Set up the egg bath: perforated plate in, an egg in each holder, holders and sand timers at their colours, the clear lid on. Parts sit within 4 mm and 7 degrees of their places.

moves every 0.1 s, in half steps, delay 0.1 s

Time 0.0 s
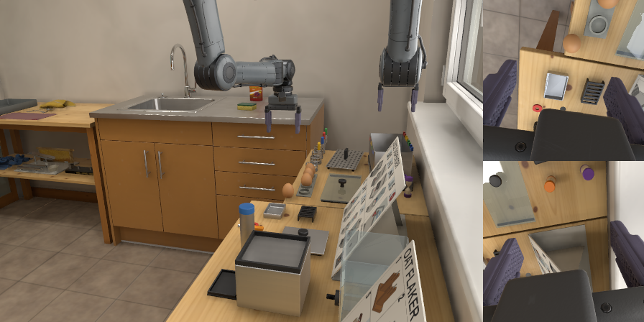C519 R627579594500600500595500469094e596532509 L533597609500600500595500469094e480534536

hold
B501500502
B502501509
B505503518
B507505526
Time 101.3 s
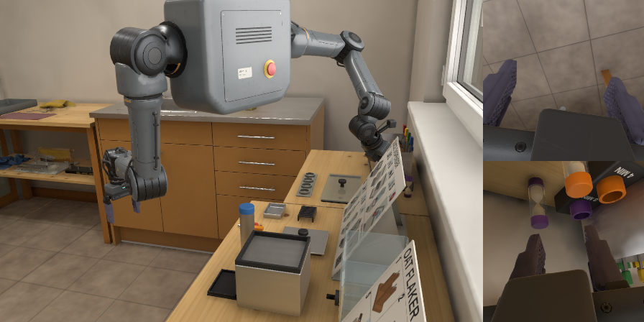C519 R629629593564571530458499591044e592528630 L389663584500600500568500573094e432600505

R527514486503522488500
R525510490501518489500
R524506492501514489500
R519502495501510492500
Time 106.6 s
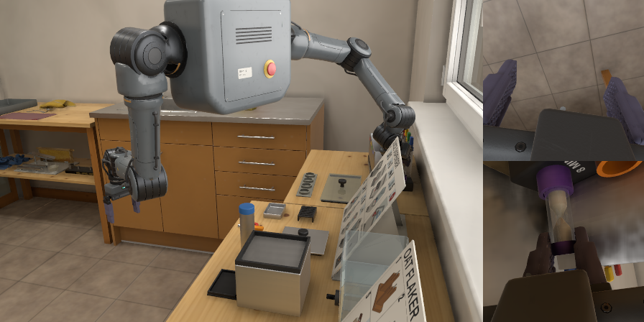C519 R645632612553563557427500568024e597533622 L389663584500600500568500573094e432600505

R500510500
hold
R500500500
hold
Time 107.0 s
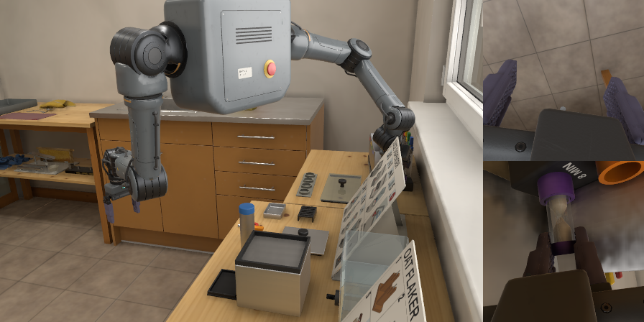C519 R645633612553563557427500568024e597534622 L389663584500600500568500573094e432600505

hold
hold
hold
hold
R500500500500500500510
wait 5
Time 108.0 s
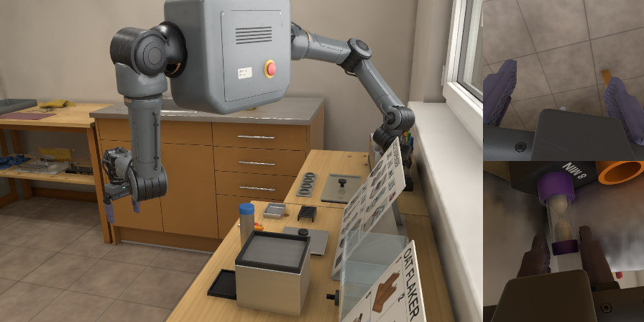C519 R645633612553563557427500568034e597534622 L389663584500600500568500573094e432600505

hold
hold
R491488492
R483476481498500501500
R476472473492502509500
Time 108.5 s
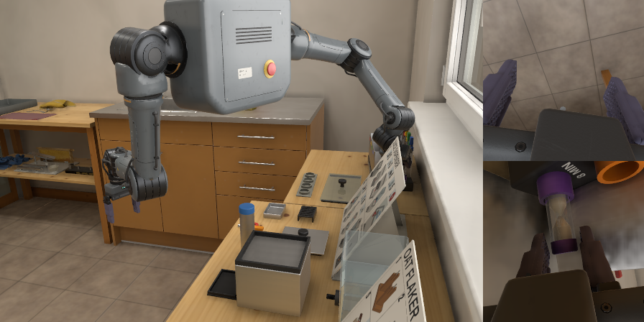C519 R644631611553563557427500568034e597533622 L389663584500600500568500573094e432600505

R470474470482506519504
R458482472474508525500
R447492468470510530507
R431504463465512537500
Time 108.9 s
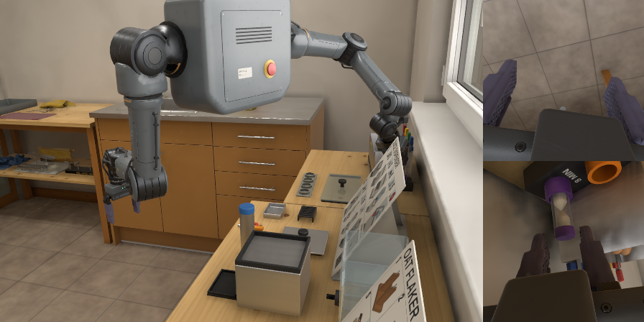C519 R636626604545578544430500571035e591525632 L389663584500600500568500573094e432600505

R418512460463512541503
R429512467469512534500
R448508475477510526500
R472504486488504514500
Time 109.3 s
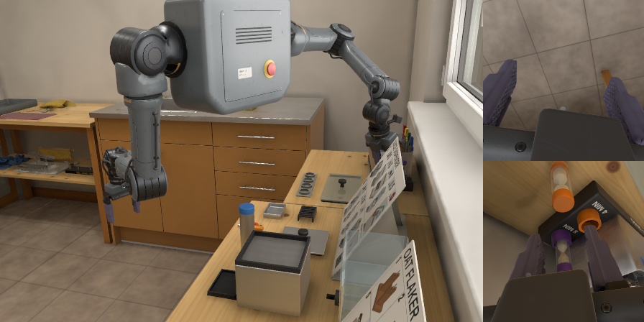C519 R620628596524595520437500578044e584519641 L389663584500600500568500573094e432600505

R492502496
R500502500498500501500
hold
hold
